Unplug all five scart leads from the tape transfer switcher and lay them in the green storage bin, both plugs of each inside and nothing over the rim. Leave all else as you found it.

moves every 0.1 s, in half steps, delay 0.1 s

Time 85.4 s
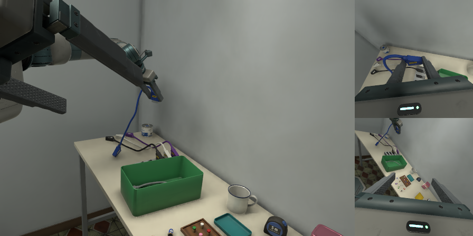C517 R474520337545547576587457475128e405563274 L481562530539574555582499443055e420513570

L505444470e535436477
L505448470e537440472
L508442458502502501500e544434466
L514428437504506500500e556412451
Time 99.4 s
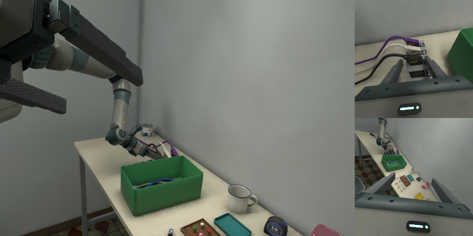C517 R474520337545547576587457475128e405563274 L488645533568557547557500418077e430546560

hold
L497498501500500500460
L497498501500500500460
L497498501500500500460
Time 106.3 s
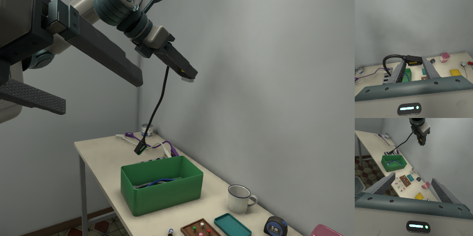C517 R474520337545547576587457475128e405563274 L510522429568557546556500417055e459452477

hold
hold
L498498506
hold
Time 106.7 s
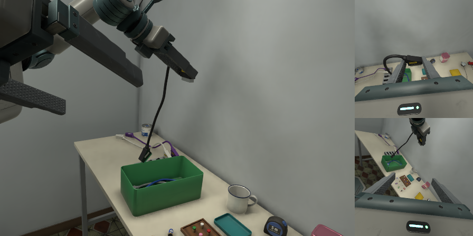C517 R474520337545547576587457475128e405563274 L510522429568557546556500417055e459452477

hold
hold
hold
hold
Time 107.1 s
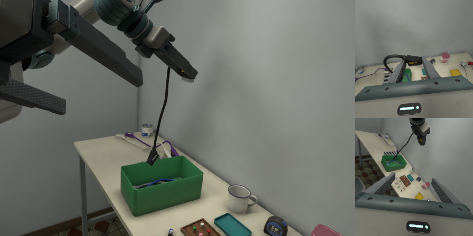C517 R474520337545547576587457475128e405563274 L510522429568557546556500417055e459452478

hold
hold
hold
hold
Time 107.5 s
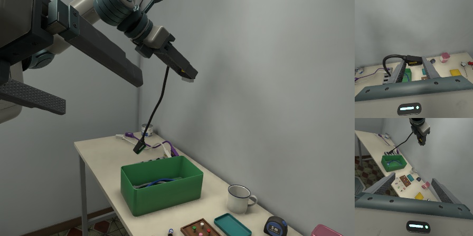C517 R474520337545547576587457475128e405563274 L510522429568557546556500417055e459452478

hold
hold
hold
hold
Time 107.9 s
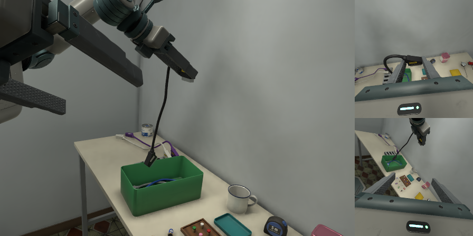C517 R474520337545547576587457475128e405563274 L510522429568557546556500417055e459452478

hold
hold
hold
hold
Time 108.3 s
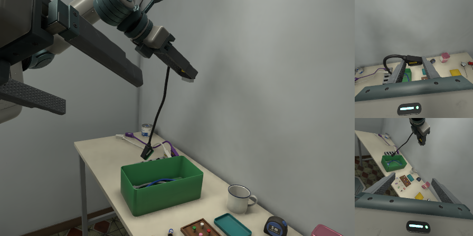C517 R474520337545547576587457475128e405563274 L510522429568557546556500417055e459452478

hold
hold
hold
hold
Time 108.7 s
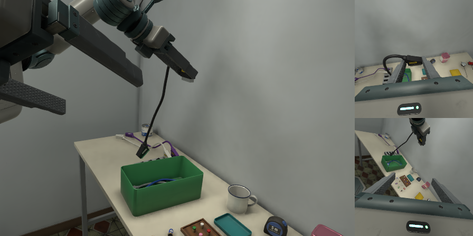C517 R474520337545547576587457475128e405563274 L510522429568557546556500417055e459452478

hold
hold
hold
hold
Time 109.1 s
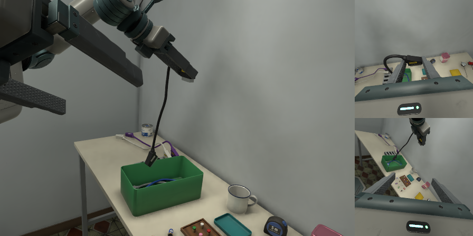C517 R474520337545547576587457475128e405563274 L510522429568557546556500417055e459452478

hold
hold
hold
hold
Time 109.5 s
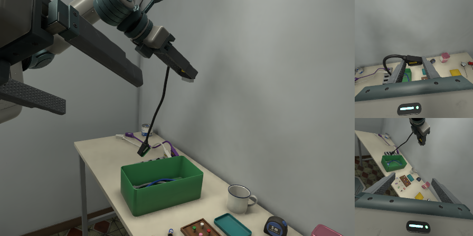C517 R474520337545547576587457475128e405563274 L510522429568557546556500417055e459452478

hold
L497528503e509512488
L497558503
L497594503
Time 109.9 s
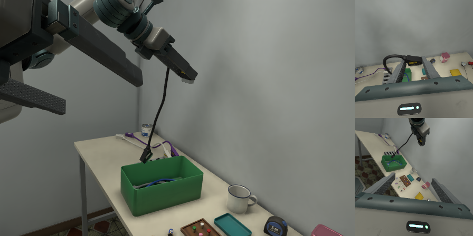C517 R474520337545547576587457475128e405563274 L510526429568557546556500417055e460453476

L493612508
L468614522
L445606536
L443594540500506504500e526544506
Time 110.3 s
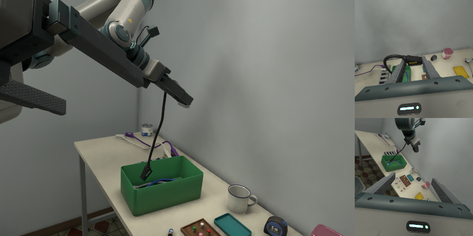C517 R475521337545547576587458475128e405563274 L507546432568557546556500417055e466463474

L463590539498512510500e524544527
L497590529497522518500e523546552
L526592521495530524500e520552575
L544592515493534528500e516554586
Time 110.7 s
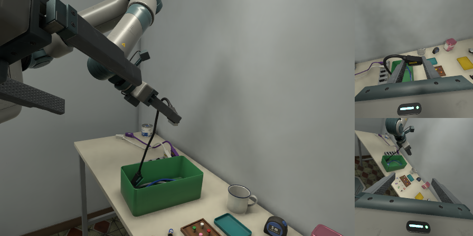C517 R474520337545547576587457475128e405563274 L504562437568563537546503411055e470471481

L546594514492536527500e513560593
L544592513492538527500e512580606
L544592513492538527500e508586606
L542590514492538527500e501588606
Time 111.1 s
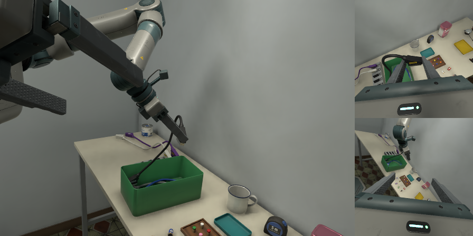C517 R475520337545547576587457475128e405563274 L511577439563574522527505404055e472479493

L540588518490536524500e494586597
L534586528492536525500e488578592
L526584543497536525500e481578591
L517578556501538526500e475568585
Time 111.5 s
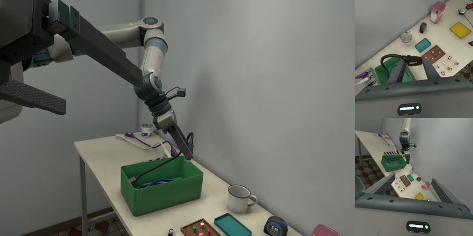C517 R475520337545547576587457475128e405563274 L519595443552585504502504400055e471497514

L507576565503538525500e474560578
Re506504507 L501572569503538525500e470556570
L493572568505536526500e475550557
L470578561507536526500
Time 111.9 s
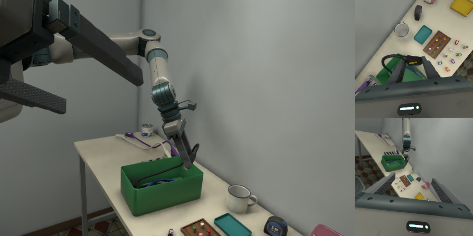C517 R474521337545547576587457475128e406563275 L520609455538593496478505402055e466507527

L443580553508536524500e479546537
L414584544510536523500e480556535
L401584534511536521500e486552525
L408572515509538516500
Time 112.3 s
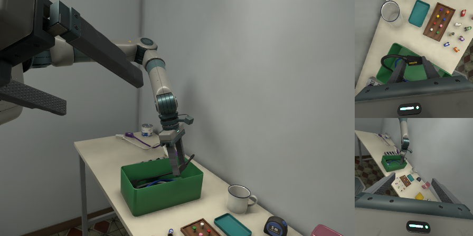C517 R475520337545547576587457475128e406563275 L508624463523597495457505410055e462516534

L423564500506540511500
L433556484502542505500
L441550475501544503500e502540494
L441548470499544502500e499548497
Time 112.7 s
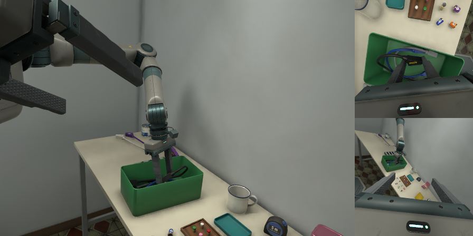C517 R474520337545547576587457475128e406563275 L497634462517598493438505422055e462519534

L443548471500544500500e500548496
L445546472500542500500e504538489
L446544472500542500500e509528482
L456536476500534500500e508522484
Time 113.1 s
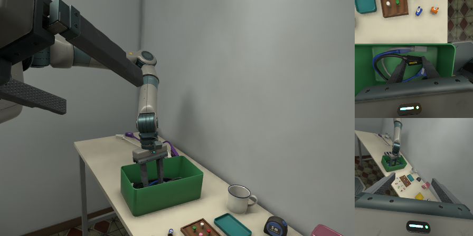C517 R474520337545547576587457475128e406563275 L486643456514598489417505444055e462528532

L464526482499526502500e508516484
L478514489e506508490
L488504497500506500500e504500495
L496500500
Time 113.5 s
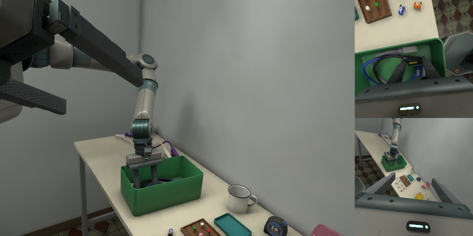C517 R475520337545547576587457475128e406563275 L482647454512598487411505454055e463531531

hold
hold
L497498501500500500519
hold
hold
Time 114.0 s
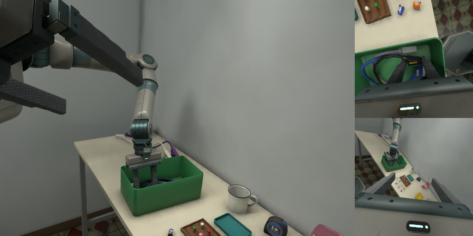C517 R474520337545547576587457475128e406563275 L482647454512598487411505454074e463531531

hold
L499494502
L500476504
L503450510
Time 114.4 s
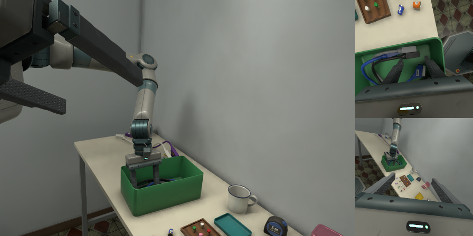C517 R474520337545547576587457475128e406563275 L482647454512598487411505454074e463530531

L505416515
L508392523499498497500
L510382534497486492500
L512386546495474485503
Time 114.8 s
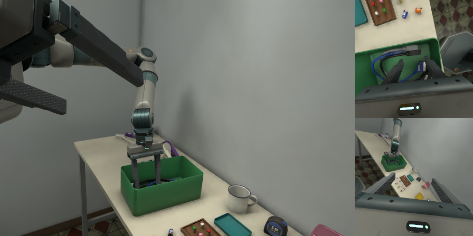C517 R475520337545547576587457475128e406563275 L483632457514598486412506454074e459519539

L511406558494466483500
L512428569495462481500
L506456567493462480500
L504474560494460478500
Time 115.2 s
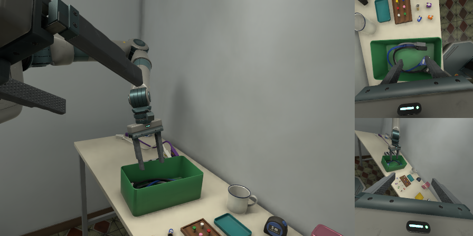C517 R474520337545547576587457475128e406563275 L485616467527595487424513436077e447516552

L503488559494462478500
L500492565495460479500
L497496572494460478500
L497496574494460478500
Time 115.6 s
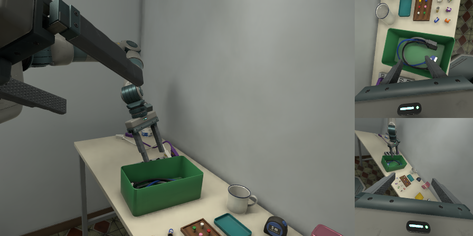C517 R475520337545547576587457475128e406563275 L486614478541591491443518420077e436520560

L498496577494462478500
L498494577494462478500
L496494576494462478500
L494496575494460478500
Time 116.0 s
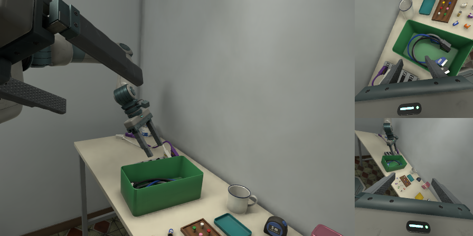C517 R474520337545547576587457476128e406563275 L486614492554584499467520408077e425523567

L495496578494460478500
L495494578494460478500
L495494578494462478500
L493494577495462479500
